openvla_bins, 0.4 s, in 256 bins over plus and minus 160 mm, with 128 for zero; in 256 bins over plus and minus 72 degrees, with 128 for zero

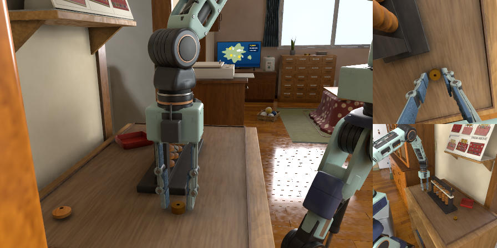R -17 141 594, 2 96 28, 99 3 -16, 37. Base. Camera 339, -2 -96 -27

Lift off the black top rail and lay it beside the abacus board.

138 95 118 128 128 128 86 128 128 128
